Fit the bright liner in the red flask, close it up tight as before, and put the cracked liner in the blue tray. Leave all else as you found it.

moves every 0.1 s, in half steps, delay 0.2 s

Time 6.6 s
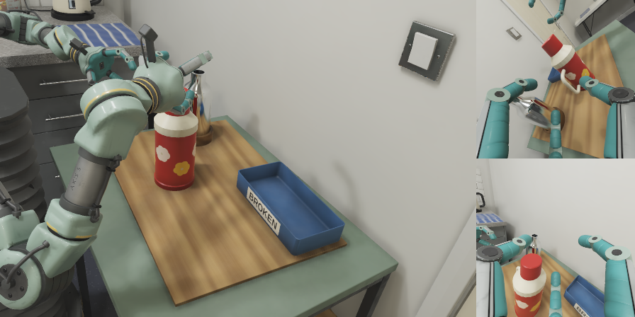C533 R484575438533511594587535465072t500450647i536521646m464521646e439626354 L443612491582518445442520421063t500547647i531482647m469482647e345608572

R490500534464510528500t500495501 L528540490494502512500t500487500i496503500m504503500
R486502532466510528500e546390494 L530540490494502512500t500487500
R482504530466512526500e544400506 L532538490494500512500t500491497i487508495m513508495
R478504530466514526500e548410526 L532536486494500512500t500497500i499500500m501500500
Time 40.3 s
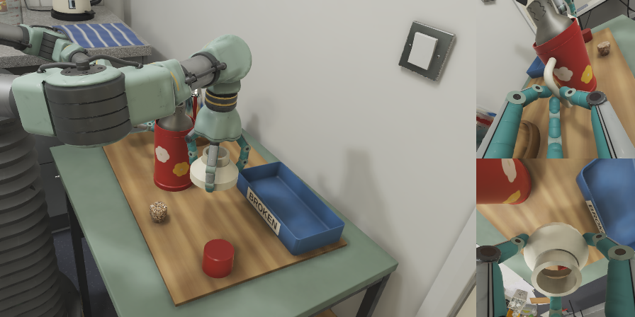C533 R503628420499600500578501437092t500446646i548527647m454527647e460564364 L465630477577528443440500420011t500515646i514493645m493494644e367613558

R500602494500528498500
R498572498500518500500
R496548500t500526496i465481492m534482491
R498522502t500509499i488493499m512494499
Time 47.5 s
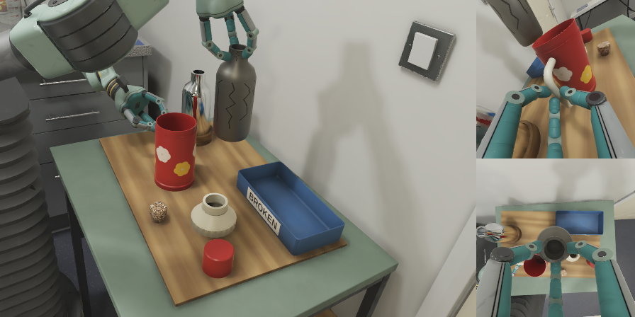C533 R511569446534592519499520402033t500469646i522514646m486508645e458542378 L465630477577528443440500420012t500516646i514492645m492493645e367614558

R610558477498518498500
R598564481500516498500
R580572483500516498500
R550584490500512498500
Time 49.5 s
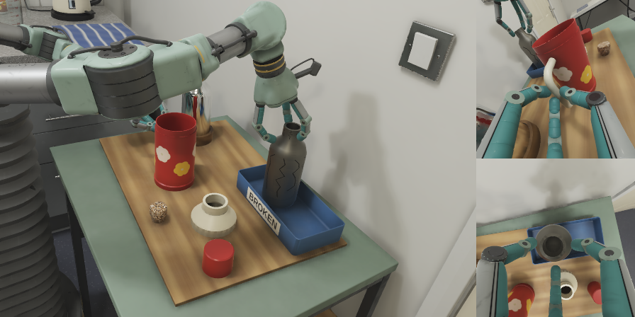C533 R538605440537592512484519403060t500459646i532519646m469518647e466561384 L465630478577528443440500420012t500516646i515492645m492493645e367614558

R496466500
R496440502
R492428506500498500500
R480432520500494500500
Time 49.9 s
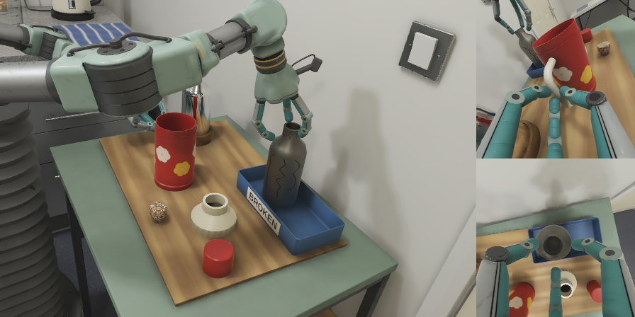C533 R538600440537592512484519403059t500462647i532519646m467519647e466559385 L465630477577528443440500420012t500515646i515492645m492493645e367614558

R464452538500492500500
R443474567500486500500
R427488589500484500500
R417496603500480500500
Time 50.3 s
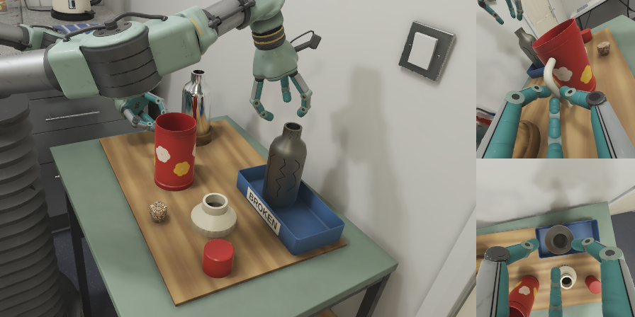C533 R532591448536592515490519402059t500462647i532519646m467519647e465553387 L465630477577528443440500420012t500515646i515492645m492493645e367614558

R413496605500480500500
R411496607502480500500
R411496605502480500500
R411496607502480500500
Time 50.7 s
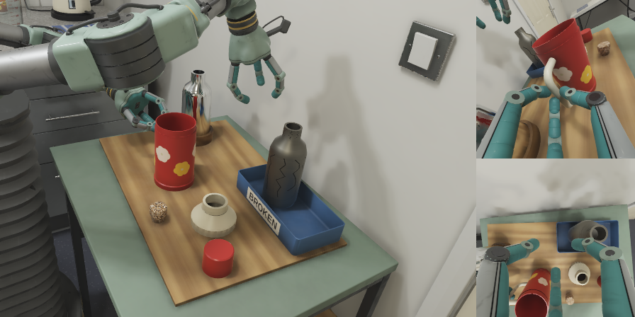C533 R519591464535592518500519402059t500462647i532519646m467519647e465552393 L465630478577528443440500420012t500515646i515492645m492493645e367614558

R413496605502480498500
R413496607502480498500
R413496605502480498500
R413496607502478498500
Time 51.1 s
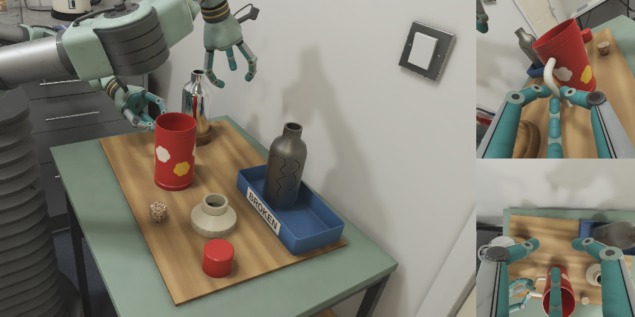C533 R503591485533591524513520403059t500462647i532519646m467519647e465550402 L465630478577528443440500420012t500515646i515492645m492493645e367614558

R413496603502480498500
R421500595502482498500
R433504581502484498500
R455514554502488498500
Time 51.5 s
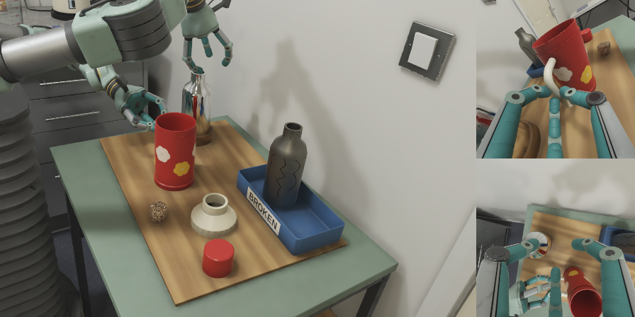C533 R488591503531591528525521405059t500462647i532519646m467519647e464549415 L465630478577527443440500420012t500515646i515492645m492493645e367614558

R474518528
R488516508500496500500
hold
hold
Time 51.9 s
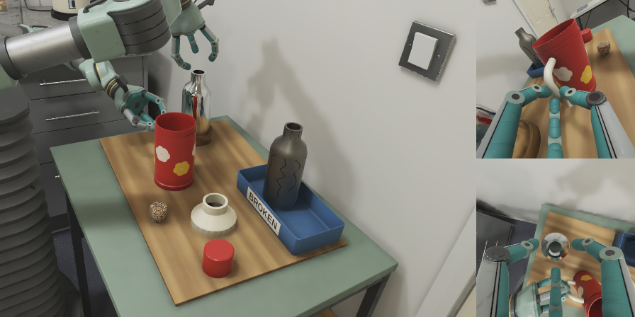C533 R484594508530591530529521407059t500462647i532519646m467519647e463550421 L465630478577527443440500420012t500515646i515492645m492493645e367614558

hold
hold
hold
R500498498
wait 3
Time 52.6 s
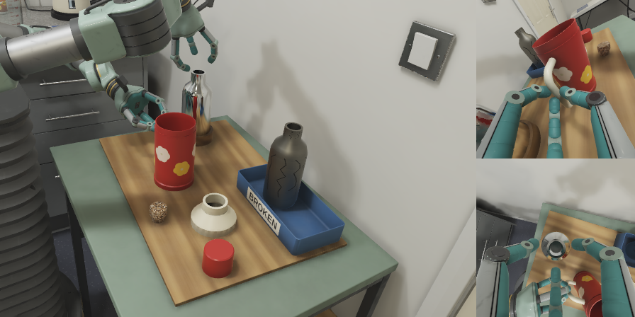C533 R484594508530591530530521407059t500462647i532519646m467519647e463551421 L465630478577527443440500420013t500515646i515492645m492493645e367614558

R496506496
R496518496t500504500i497498500m504498500
R496540494t500505500i496498500
R496552496t500505500m504497500
R496552496t500505500i497498500m504497500
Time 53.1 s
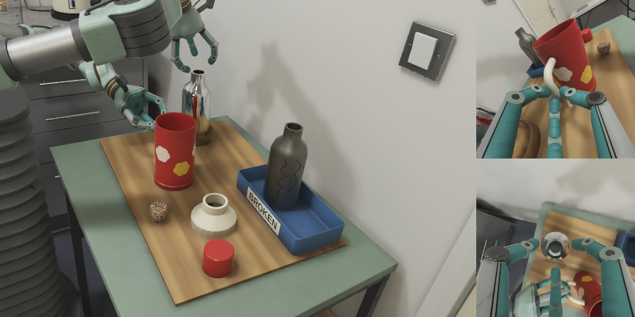C533 R484596508530591530530521407056t500464647i531518646m469518647e464552420 L465630478577527443440500420013t500515646i515492645m492493645e367614558

R498538498t500505500i497498500m504497500
R498520498t500505500i497498500m504498500
Rt500499500i497498500m504498500
Ri501500500m504498500
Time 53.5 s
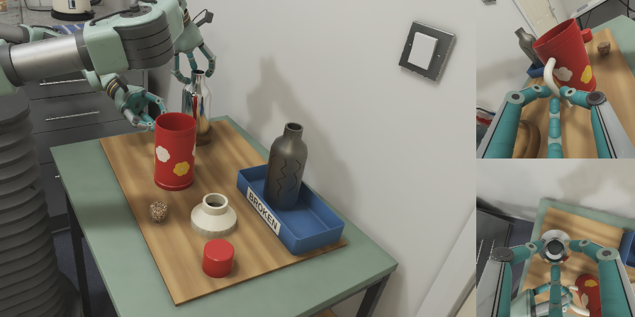C533 R484605508530591530530521407044t500471647i527516646m474515647e466557420 L465630478577527443440500420013t500515646i515492645m492493645e367614558

Rt500498500m504498500
Rm504498500
Rm504498500
Rt500501500m504498500
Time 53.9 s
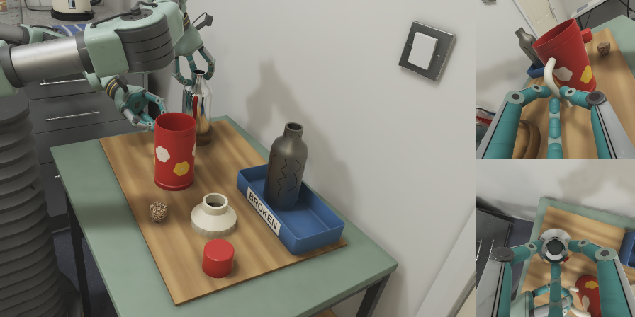C533 R484606507530591530530521407043t500468647i528516646m478512647e466557420 L465630478577527443440500420013t500515646i515492645m492493645e367614558

Rm504498500
Rm504497500
Rm504497500
Rm504497500
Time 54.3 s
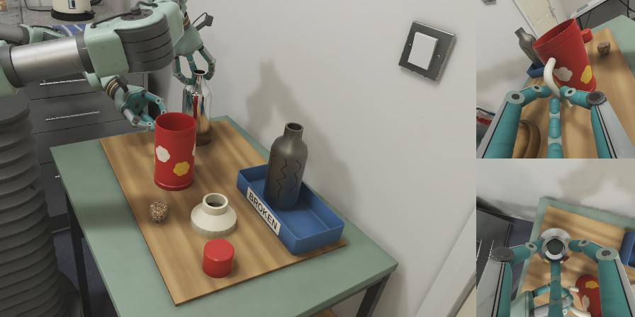C533 R484606508530591530530521407040t500468647i528516646m482510647e466557420 L465630478577527443440500420013t500515646i515492645m492493645e367614558

Rm505498500
Rt500502499i499500500m502499499
Rt500506498i495497499m505497497
Rt500506498i494497498m505497496
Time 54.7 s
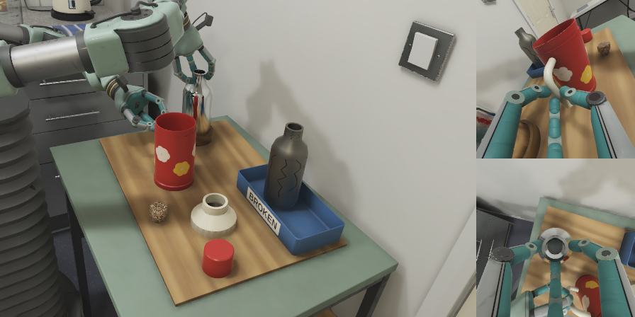C533 R484606507530591530530521407037t500469647i528516646m487508647e466557420 L465630478577527443440500420013t500515646i515492645m492493645e367614558

hold
Rt500506499i493496498m506497497
Rt500507498i492495498m507496497
Ri492495497
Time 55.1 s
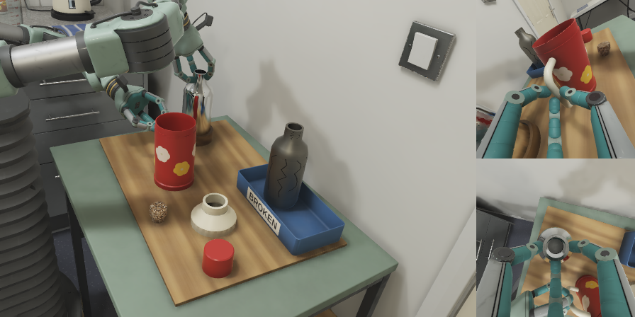C533 R484606507530591530530521407033t500471646i526515646m488507645e466557420 L465630478577527443440500420013t500515646i515492645m492493645e367614558

Ri492494497
R498490500
R498478500
R498456500
R496428498
R496400496500502500500
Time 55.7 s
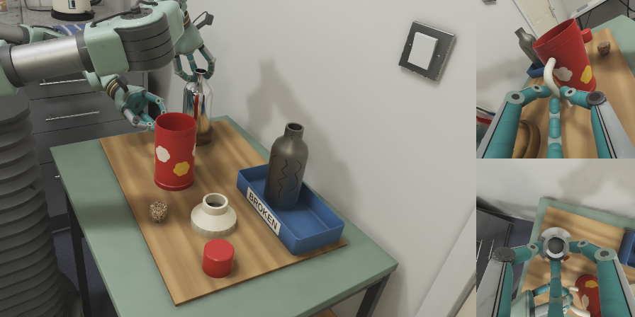C533 R484603508529591530529521407032t500472646i525515646m488507645e465556420 L465630478577527443440500420013t500515646i515492645m492493645e367614558

R494380492500504500500t500508497i490493496m509495495
R494370482500506500500t500510497i489492496m510494495
R490368470500506500500i488492495m510494494
R487376448500506500500
